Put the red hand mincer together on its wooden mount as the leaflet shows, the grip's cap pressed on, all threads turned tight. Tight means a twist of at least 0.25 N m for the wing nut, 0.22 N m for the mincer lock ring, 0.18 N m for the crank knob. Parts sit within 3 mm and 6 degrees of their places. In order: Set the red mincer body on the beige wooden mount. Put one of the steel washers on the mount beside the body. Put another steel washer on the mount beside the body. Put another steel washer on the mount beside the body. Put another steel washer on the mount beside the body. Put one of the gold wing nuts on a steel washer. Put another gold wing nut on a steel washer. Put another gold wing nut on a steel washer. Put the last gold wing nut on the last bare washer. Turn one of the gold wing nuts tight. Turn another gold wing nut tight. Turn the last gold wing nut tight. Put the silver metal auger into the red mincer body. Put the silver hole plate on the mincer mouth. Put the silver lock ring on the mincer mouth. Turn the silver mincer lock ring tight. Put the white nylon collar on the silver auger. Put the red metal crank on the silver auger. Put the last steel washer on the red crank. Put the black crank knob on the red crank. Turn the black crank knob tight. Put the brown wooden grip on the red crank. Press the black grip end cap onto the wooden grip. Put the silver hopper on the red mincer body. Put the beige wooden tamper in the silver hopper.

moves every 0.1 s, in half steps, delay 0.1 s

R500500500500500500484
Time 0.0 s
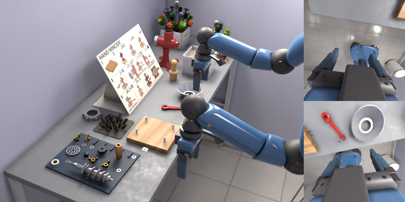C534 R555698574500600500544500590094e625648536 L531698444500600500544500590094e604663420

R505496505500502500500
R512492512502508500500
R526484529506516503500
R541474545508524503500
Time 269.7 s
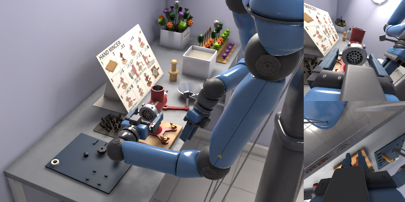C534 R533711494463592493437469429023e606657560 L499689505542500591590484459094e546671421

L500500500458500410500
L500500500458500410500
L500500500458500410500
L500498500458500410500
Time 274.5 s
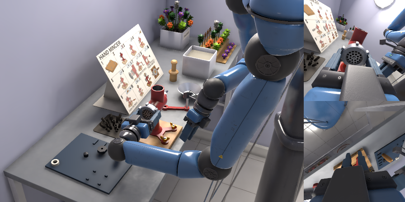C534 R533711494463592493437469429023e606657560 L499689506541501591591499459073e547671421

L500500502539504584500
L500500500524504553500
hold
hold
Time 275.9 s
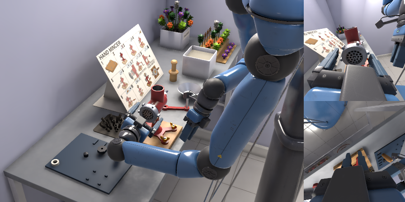C534 R533711494463592493437469429023e606657560 L499689506542500591587529460094e546671421

L500498500460500412500
L500498500458500410500
L500500500458500410500
L500500500458500410500
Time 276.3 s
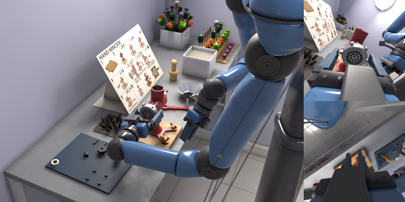C534 R533711494463592493437469429023e606657560 L499689506542500591585465460094e546671421

L500500500458500410500
L500500500458500410500
L500500500458500410500
L502498500458500410500
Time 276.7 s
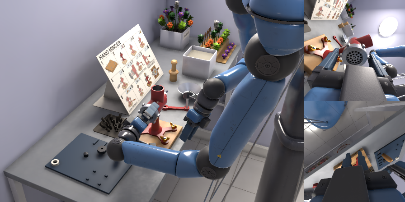C534 R533711494463592493437469429023e606657560 L499689506542500591532406485094e546671421

L502498500458500410500
L500500500458500410500
L500500500458500410500
L500500500458500410500
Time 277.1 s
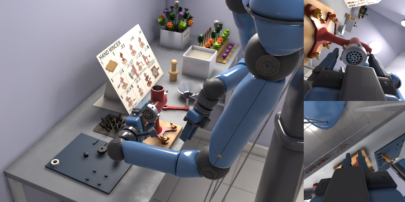C534 R533711494463592493437469429023e606657560 L499689506542500591464408517094e546671421

L500500500458498410500
L500500500458498410500
L500498498458500410500
L500498498458500410500
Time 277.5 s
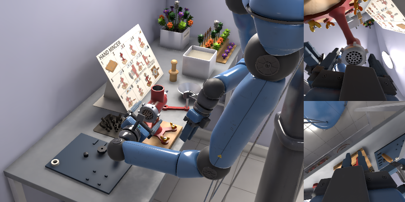C534 R533711494463592493437469429023e606657560 L499689506542500591416461538094e546671421

L500500500460500410500
L500500500460500410500
L500500500458500410500
L500500500467500432500
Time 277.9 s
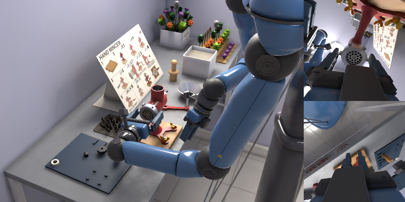C534 R533711494463592493437469429023e606657560 L499689506542500591415535539094e546671421

L500500500485500469500
hold
hold
L500498500500500500460
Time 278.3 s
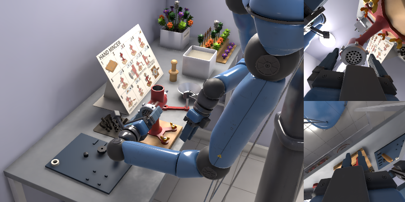C534 R533711494463592493437469429023e606657560 L499689506542500591426557534094e546671421

L500498500500500500460
L502500500500500500460
hold
L500500500500500500460
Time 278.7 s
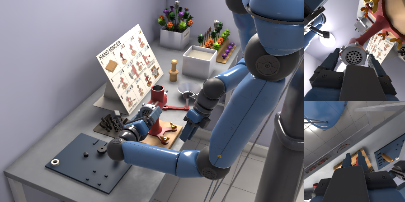C534 R533711494463592493437469429023e606657560 L499689506542500591426558534081e546671421

L500500500500500500460
L498500500500500500490
L498500500500500500490
L498500500511500522490
L500500500527500557500
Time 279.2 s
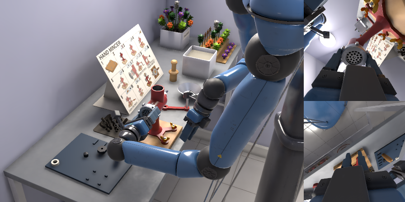C534 R533711494463592493437469429023e606657560 L499689506542500591426558534073e546671421

L500500500537500581500
L500500500542500588500
L500500500542500590500
L500500500542500590500
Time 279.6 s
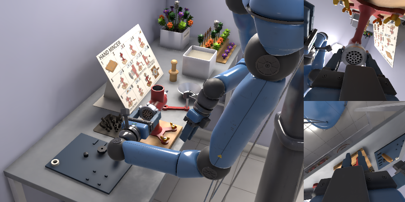C534 R533711494463592493437469429023e606657560 L499689506542501591410491542073e546671421

L500500500542500590500
L500500500542502590500
L500500500542502590500
L500500500542502590500
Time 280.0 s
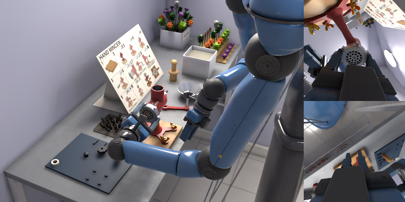C534 R533711494463592493437469429023e606657560 L499689506541501591434431531073e546671421

L500500500542502590500
L500500500542502590500
L500500500542502590500
L500500500542502590500
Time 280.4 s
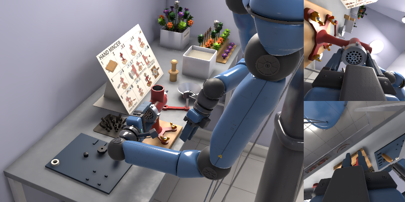C534 R533711494463592493437469429023e606657560 L499689506541501591504400499073e546671421

L500500500542502590500
L500500500542502590500
L500500500542502590500
L500500500542502588500
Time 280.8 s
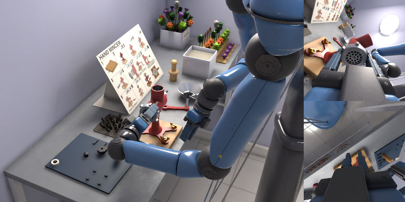C534 R533711494463592493437469429023e606657560 L499689506541501591560424473073e546671421

L500500500542502588500
L500500500542502590500
L500500500542502590500
L500502500542502590500
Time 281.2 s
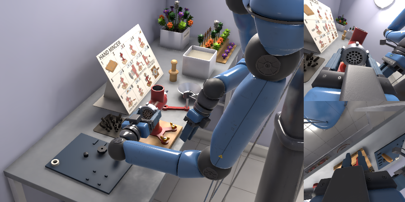C534 R533711494463592493437469429023e606657560 L499689506541500591591499459073e547671421

L500502500533502570500
L500502500515502533500
hold
hold
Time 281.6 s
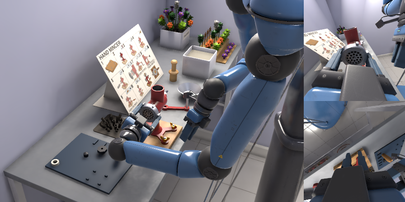C534 R533711494463592493437469429023e606657560 L499689506541500591583542463073e547671421

L500502500498502500521
hold
hold
hold
hold
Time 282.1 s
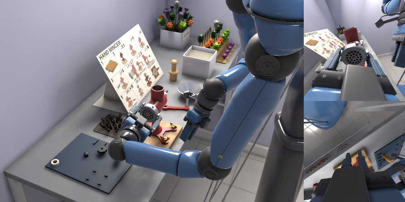C534 R533711494463592493437469429023e606657560 L500689506541500591582542463088e547671421

L498498500500502500500
L500498500497502493500
L500498500482500461500
L500500500467500428500
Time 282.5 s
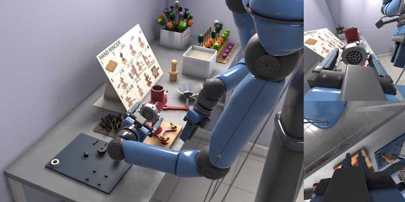C534 R533711494463592493437469429023e606657560 L499689506542500591587529460094e546671421

L500500500460500414500
L500498500458500410500
L500498500458500410500
L500500500458500410500
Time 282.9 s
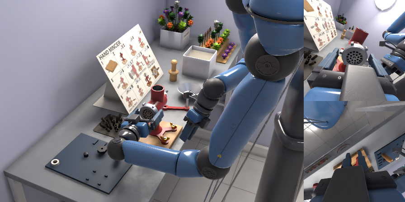C534 R533711494463592493437469429023e606657560 L499689506542500591582456462094e546671422

L500500500458500410500
L500500500458500410500
L500500500458500410500
L500500500458500410500
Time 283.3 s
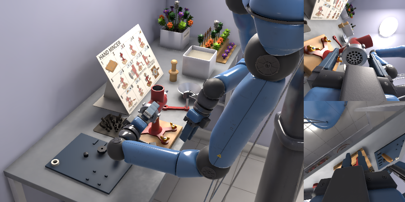C534 R533711494463592493437469429023e606657560 L499689506542500591539410482094e546671422

L502500500458498410500
L502498498458498410500
L500498498460500410500
L500500500460500410500
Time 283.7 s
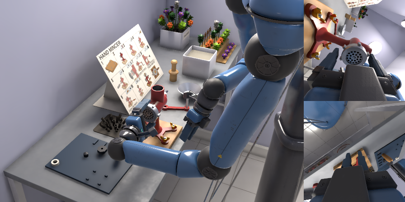C534 R533711494463592493437469429023e606657560 L499689506542500591464408517094e546671421

L500500500458500410500
L500500500458500410500
L500500500458500410500
L500500500458500410500
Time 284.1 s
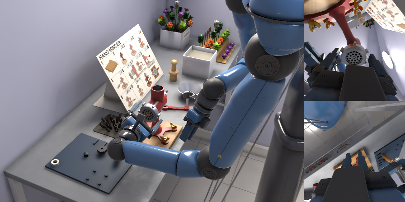C534 R533711494463592493437469429023e606657560 L499689506542500591416461539094e546671421

L500498500458500410500
L500498500458500410500
L500500500458500412500
L500500500461500418500
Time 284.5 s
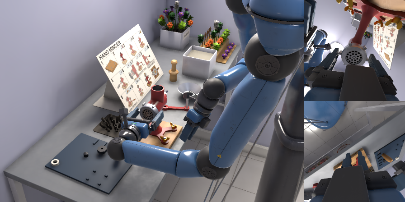C534 R533711494463592493437469429023e606657560 L499689506542500591413526541094e546671422

L500500500476498449500
L500500500493498483500
hold
L500500500500500500460
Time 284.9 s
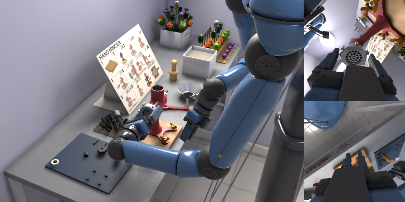C534 R533711494463592493437469429023e606657560 L499689506542500591426558534094e546671421

L500498500500500500460
L500498500500500500460
L500500500500500500460
L500502500500500500460
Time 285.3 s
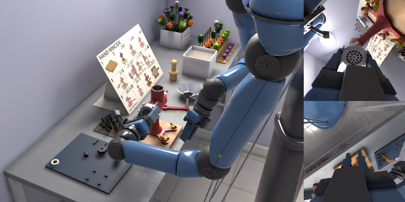C534 R533711494463592493437469429023e606657560 L499689506542500591426558534073e546671421

L500502500500500500490
L500502500503500507490
L500502500516500537490
L500502500531500568500
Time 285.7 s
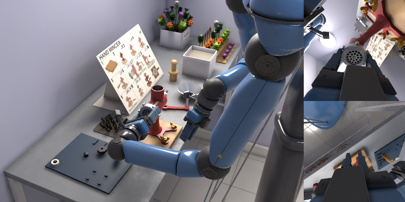C534 R533711494463592493437469429023e606657560 L499689506542500591419546537073e546671421

L500502500539500584500
L500502500540500586500
L500502500540500586500
L500502500538502585500
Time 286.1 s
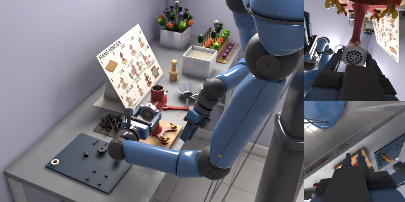C534 R533711494463592493437469429023e606657560 L500689506542500591411478541073e546671421

L500502500538502585500
L500502500540502586500
L500502502540502588500
L498502502538500587500
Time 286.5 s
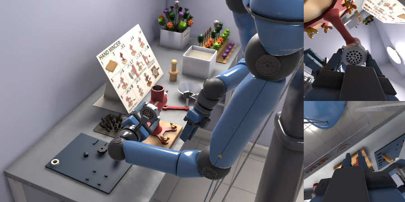C534 R533711494463592493437469429023e606657560 L500689506542500591440425528073e546671421

L498502502538500585500
L498500502540500588500
L498500502540500588500
L498500502537500579500
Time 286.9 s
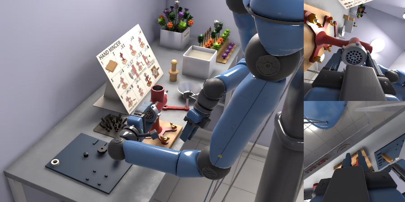C534 R533711494463592493437469429023e606657560 L500689507542500591500400500073e546671421

L498500502522500548500
L498500500509500518500
hold
hold
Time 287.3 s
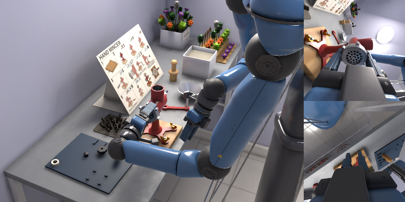C534 R533711494463592493437469429023e606657560 L500689507542501591529405487073e546671421

L498500502505500507500
L498500502506500511500
hold
hold
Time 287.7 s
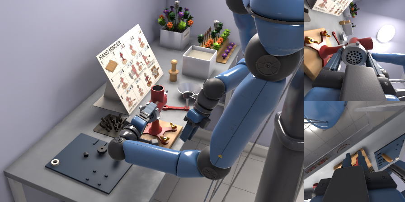C534 R533711494463592493437469429023e606657560 L500689507542501591532406486073e546671421

L498500500505500507500
L498500500506500511500
hold
hold
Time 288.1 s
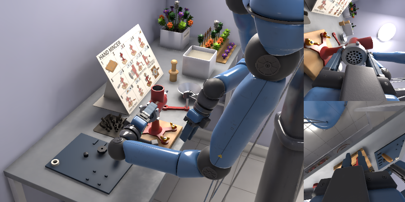C534 R533711494463592493437469429023e606657560 L500689507542501591536408484073e546671421

L498500502505500507500
L498500502506500511500
hold
hold
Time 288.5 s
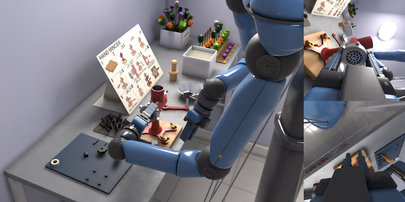C534 R533711494463592493437469429023e606657560 L500689507542501591540410482073e546671421

L498500500505500507500
L498500500506500511500
hold
hold
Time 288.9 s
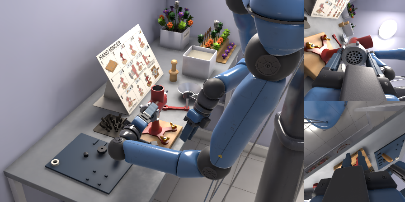C534 R533711494463592493437469429023e606657560 L500689507542501591543412481073e546671421

L498500500505500507500
L498500500506500511500
hold
hold
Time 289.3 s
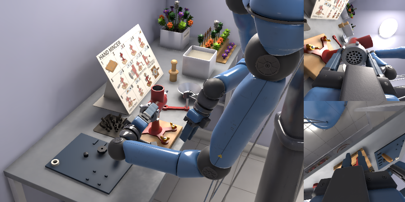C534 R533711494463592493437469429023e606657560 L500689507542500591546414479074e546671421

L500500500503500505520
hold
hold
hold
hold
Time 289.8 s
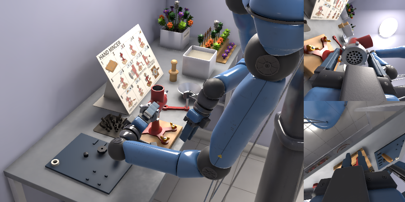C534 R533711494463592493437469429023e606657560 L500689507542500591547414479094e546671421

hold
hold
hold
R495494491496506499521 L494500487
R491488480490514496500 L487500469
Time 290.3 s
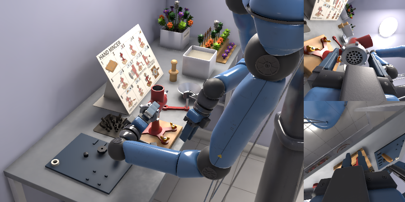C534 R533711494463592493436469429023e606657560 L499689506542500591548415478094e546671421

R484478465483528495500 L478500448
R474466451477538492500 L476500427
R469454440471544489500 L481500408
R466442434469550489500 L489500399
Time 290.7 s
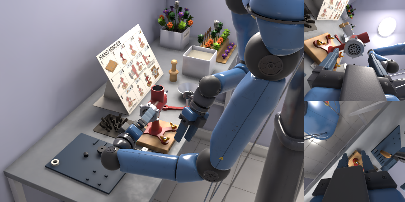C534 R529705485465593487421463451044e602662554 L495689493542500591548415478094e545671419

R465436433468550487500 L493498408
R462430435468550487500 L496498424
R460424437468550487500 L498500449
R458418436468550487500 L499500471
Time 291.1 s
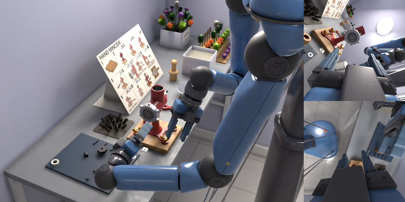C534 R519688469467591476406466500044e587671535 L493689473541500591548415478094e547671414

R455416440468548485500 L498500486
R450418447468546485500
R432428456470546487500
R415440465472546487500
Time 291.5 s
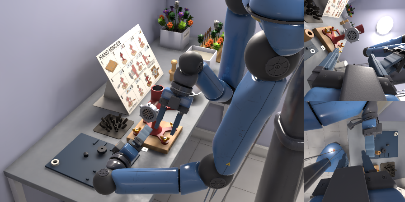C534 R507670457467588467411482541044e569673516 L493689471542500591548415478094e547671414

R403456476473544489500
R395472485477540492500
R390486494479536492500
R386498501481534495500
